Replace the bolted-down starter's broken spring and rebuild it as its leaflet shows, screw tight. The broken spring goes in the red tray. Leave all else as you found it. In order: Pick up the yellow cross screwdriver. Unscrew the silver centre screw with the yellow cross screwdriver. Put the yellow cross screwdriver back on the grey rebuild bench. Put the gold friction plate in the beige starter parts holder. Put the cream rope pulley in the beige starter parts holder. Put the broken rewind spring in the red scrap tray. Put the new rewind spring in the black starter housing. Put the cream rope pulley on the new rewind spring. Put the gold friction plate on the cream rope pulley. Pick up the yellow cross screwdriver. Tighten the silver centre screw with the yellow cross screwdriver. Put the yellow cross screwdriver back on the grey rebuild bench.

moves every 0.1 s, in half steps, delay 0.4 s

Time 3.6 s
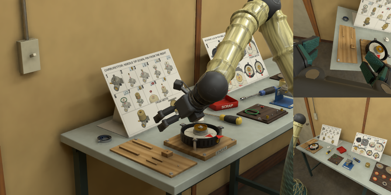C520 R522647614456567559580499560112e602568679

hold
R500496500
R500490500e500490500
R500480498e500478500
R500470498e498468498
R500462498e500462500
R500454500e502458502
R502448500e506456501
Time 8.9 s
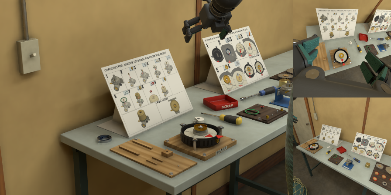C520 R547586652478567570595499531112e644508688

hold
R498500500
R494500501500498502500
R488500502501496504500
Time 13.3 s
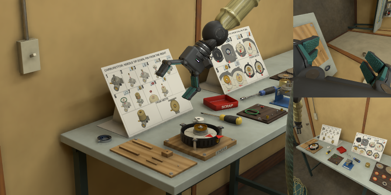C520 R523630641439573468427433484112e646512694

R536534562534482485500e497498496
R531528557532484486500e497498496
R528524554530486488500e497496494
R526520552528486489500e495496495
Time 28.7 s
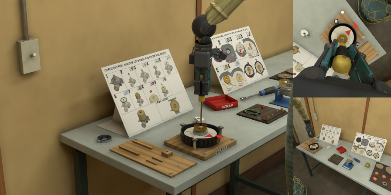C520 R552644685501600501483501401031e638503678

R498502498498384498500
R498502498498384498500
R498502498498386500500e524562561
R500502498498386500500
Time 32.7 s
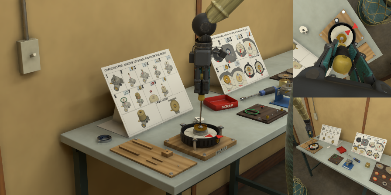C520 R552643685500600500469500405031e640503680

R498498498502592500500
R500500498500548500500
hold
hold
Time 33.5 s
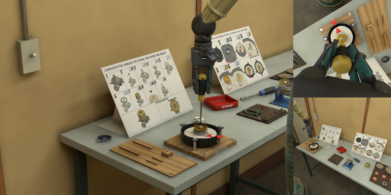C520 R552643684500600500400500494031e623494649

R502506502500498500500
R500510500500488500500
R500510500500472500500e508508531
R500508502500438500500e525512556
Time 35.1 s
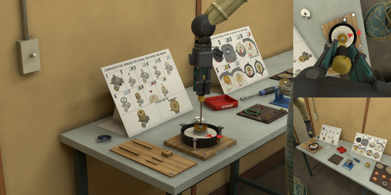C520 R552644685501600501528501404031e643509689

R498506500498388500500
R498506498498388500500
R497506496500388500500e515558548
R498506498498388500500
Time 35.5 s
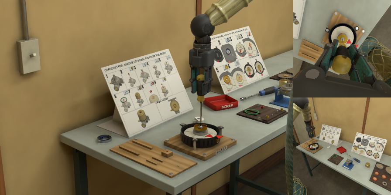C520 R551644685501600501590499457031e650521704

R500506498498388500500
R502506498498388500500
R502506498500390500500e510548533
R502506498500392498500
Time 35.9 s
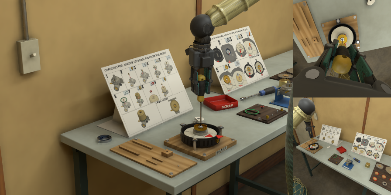C520 R551644685501600501592498538031e653532714

R502506500500396498500
R502506500500430500500
R500506500500472500500
hold
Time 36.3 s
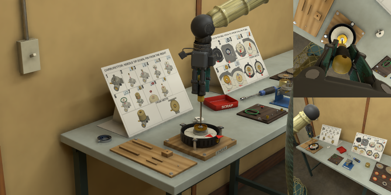C520 R551644684500600501535499594031e656542721

hold
R500496500e500504502
R500488498500506500500
R498488500500544500500
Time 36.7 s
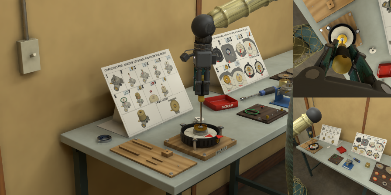C520 R551644684500600500495500600031e657547724

R496494501500584500500e494468481
R496498501500602500500
R498498502500606500500e491462475
R499498504502608500500
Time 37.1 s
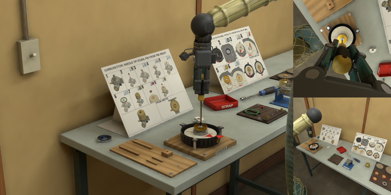C520 R551643684500600500500500600031e658547725

R500498502502608500500e490458469
R500498500500606502500
R500498502500606502500
R503498504500608500500
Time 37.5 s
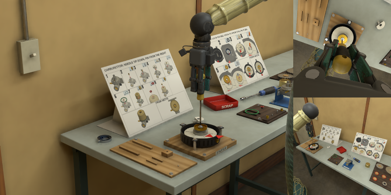C520 R550643685501600500569500572031e656539720

R502498502500608500500e486452456
R502498500500606500500
R504500499500606500500
R504500499500608500500e477446441
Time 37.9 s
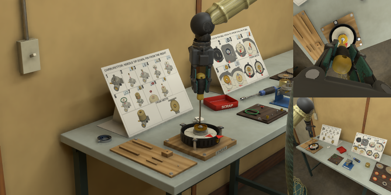C520 R551643686500600500600500499031e654530712

R502498498500606500500
R502498500500606500500
R504498499502600500500e471452430
R504498497502562500500
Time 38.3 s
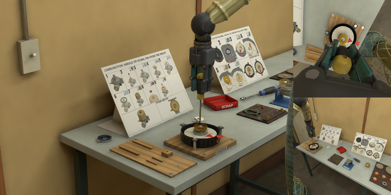C520 R551643686500600500569500427031e650518702

R502498498500522500500
hold
hold
R502500498
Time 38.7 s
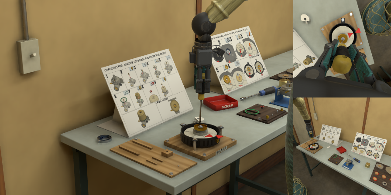C520 R552642686500600501501501400031e644507687

hold
R502502498
R502506500500498500500
R500510500500488500500
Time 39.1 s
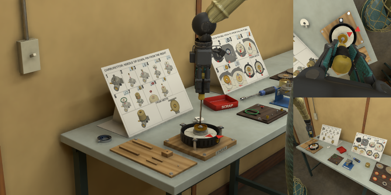C520 R552643686500600500497500400031e644506686

R500510498500472500500
R498510500500438500500
R496508503500402500500
R496508503500386500500e531562580
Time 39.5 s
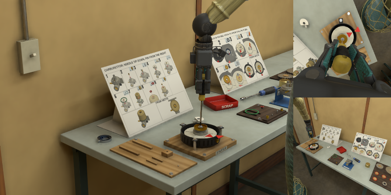C520 R553643686501600500499500400031e643506686

R494508503498384500500
R494508501498384500500
R493508497500384500500
R495508497500386502500e519560556
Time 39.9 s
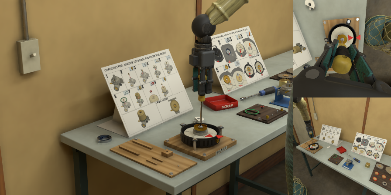C520 R552644686501600501551500414031e646512694

R497508496498388502500e520562553
R498506498498388500500e517558548
R497506496498390500500
R499506494498390500500
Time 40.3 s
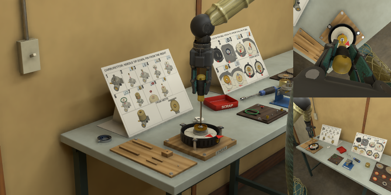C520 R551644686501600501598499483031e651524708

R501506494498388500500e511550535
R501506496498388498500
R501506496498390498500e508546529
R501506496500418498500
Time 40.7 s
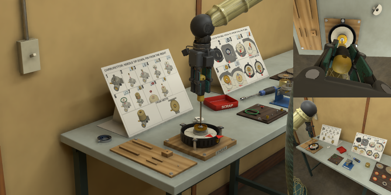C520 R551644685501600501580499561031e655536717

R502506498500462500500
hold
hold
hold
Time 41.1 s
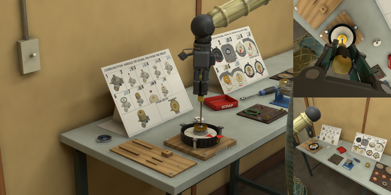C520 R551644684500600501512499599031e657544723

R498498498
R498490500500506498500
R498488500500544500500
R498492500500584502500e497470482
R498496500500604500500e494466479
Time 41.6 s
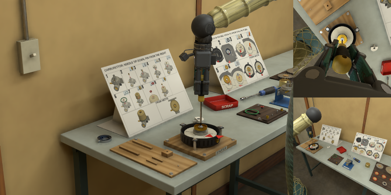C520 R551644684500600500503500600031e657546724

R498498502500606500500
R499500504500606500500e492458471
R501498504500608500500
R502498502500608500500e491454465
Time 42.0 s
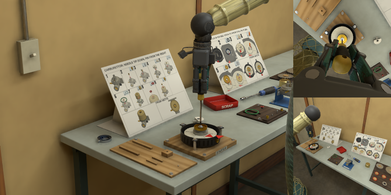C520 R551643685500600500535500594031e657542722

R502498502502606500500
R502498502502606500500e488452458
R502498502500608502500
R504500499500608502500
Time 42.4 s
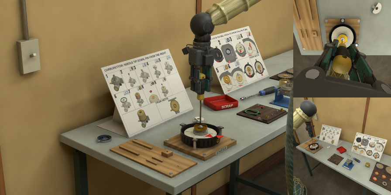C520 R551643686501600500592500540031e655534716

R504498499500606500500e477446443
R504498497500606500500
R504498497500606500500
R504500497500608500500e468448429
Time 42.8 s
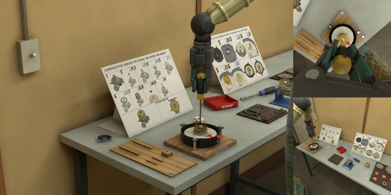C520 R551643686500600500592500461031e653523707

R503498495500600500500
R502498498500562500500
hold
R500500500500502500500
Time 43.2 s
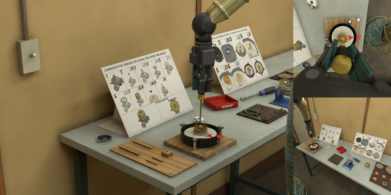C520 R552643686500600500536500407031e647511693

R500500500500500500500
hold
hold
R502502498
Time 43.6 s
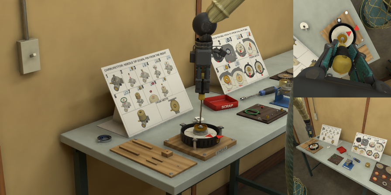C520 R552642685500600500489500401031e643505683

R502504498500498500500
R502508498500488500500
R500510498500472500500
R498508500500440500500e518534550
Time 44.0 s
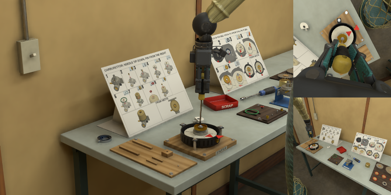C520 R552642685500600500489500401031e643505683

R496506503500408500500e530552574
R497506505498392498500
R497506505498390498500
R496506501498390500500e526562570
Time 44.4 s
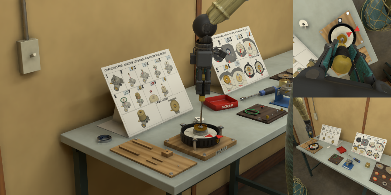C520 R553644685500600501499501400031e643506685

R496506499500390500500
R496506499500390500500e519560559
R496506499498390500500
R498506498498388500500
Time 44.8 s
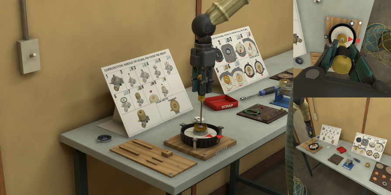C520 R552644686501600500567500426031e649517700

R497506496498388500500e514554542
R497506494498390500500
R499506496498390500500e511552537
R499506496498390500500
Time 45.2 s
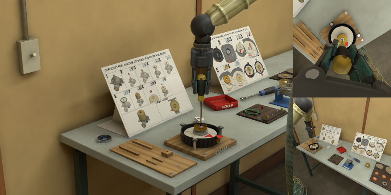C520 R551644685501600501600499498031e653529712

R501506496498390500500e510548533
R501506496498390500500
R502506498498396500500
R502506498498434500500e507530517
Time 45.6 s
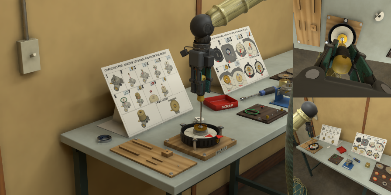C520 R551644685501600501569498573031e655538719

hold
hold
hold
R500496500
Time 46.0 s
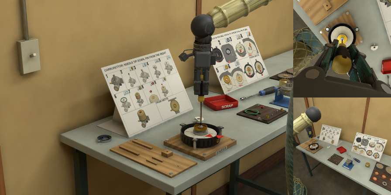C520 R551644684500600501496499600031e657546724

R500488500498506500500
R498488500498544500500
R498494500500584500500e495472485
R498496500500604500500
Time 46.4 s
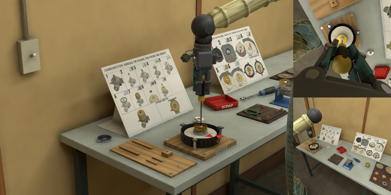C520 R551644684500600501485499599031e657548725

R496498503500608500500
R498498502500610500500e490458471
R500498502500610500500
R500498502500610500500e492456467
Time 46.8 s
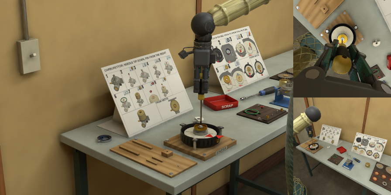C520 R551642684500600500527500596031e657545723

R500498502500610500500
R502500502502612500500e488450458
R502500502502614500500
R502498500500614500500
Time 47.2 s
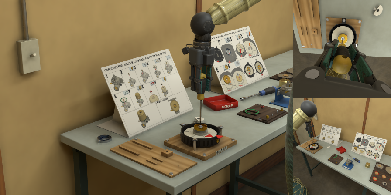C520 R551642685500600500589500545031e656536717

R502498500500616502500e481442443
R504498499500616500500
R504498499500616500500
R504498497500616500500e467442423
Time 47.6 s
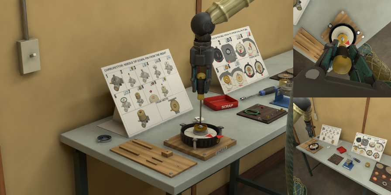C520 R551643686501600500593500463031e653525708

R503498495500614500500
R501500496500614500500
R501500496500616500500e454454409
R501498496502616500500
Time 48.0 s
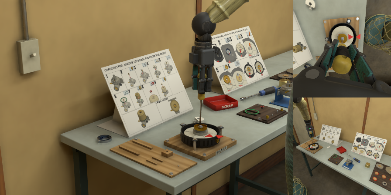C520 R552642686500600500531500405031e648512694

R501498496500616500500
R499500494500616500500e448474408
R499500496500614500500
R500500498500588500500
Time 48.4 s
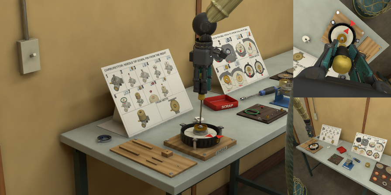C520 R552642685500600500447500415031e639501676

R500498498500542500500
hold
R500500502500500500500
R500500500
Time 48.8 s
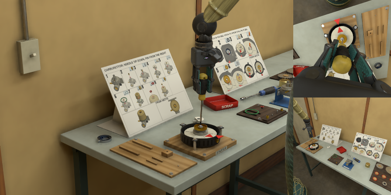C520 R552642684500600500401500483031e628495655

R500500498
R500504500
R500510502500494500500
R500512502500484500500
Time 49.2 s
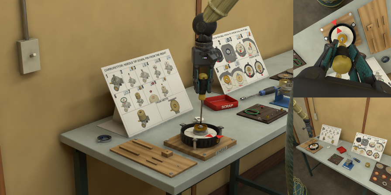C520 R552642685500600500400500494031e625494651

R500510502500456500500
R502510502500420500500e534516573
R503510504500396500500e548524595
R501510506498388500500
